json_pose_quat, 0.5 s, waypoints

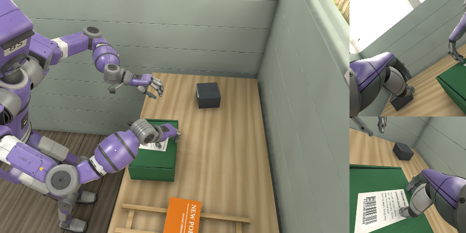R 628 9 105, -3 9 -100, 66 75 5, 50, tips 15 17 124, 21 82 125, 4 83 125, -12 83 122. L 563 217 171, 62 -2 -79, -79 2 -62, 20, tips 15 -29 124, 21 -64 125, 4 -64 125, -12 -64 121. Base. Camera 761 -643 984, -9 67 -74, 99 12 -1
{"right": {"position": [0.628, 0.009, 0.105], "rotation": [0.028, -0.352, -0.935, -0.038], "gripper": 0.050, "thumb": [0.015, 0.017, 0.124], "index": [0.021, 0.082, 0.125], "middle": [0.004, 0.083, 0.125], "ring": [-0.012, 0.083, 0.122]}, "left": {"position": [0.563, 0.217, 0.171], "rotation": [0.227, -0.660, 0.677, -0.233], "gripper": 0.020, "thumb": [0.015, -0.029, 0.124], "index": [0.021, -0.064, 0.125], "middle": [0.004, -0.064, 0.125], "ring": [-0.012, -0.064, 0.121]}, "base": [0.000, 0.000, 0.000]}

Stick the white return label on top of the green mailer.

{"right": {"position": [0.590, 0.013, 0.098], "rotation": [0.035, -0.352, -0.935, -0.037], "gripper": 0.059, "thumb": [0.020, 0.008, 0.125], "middle": [0.004, 0.083, 0.126]}}
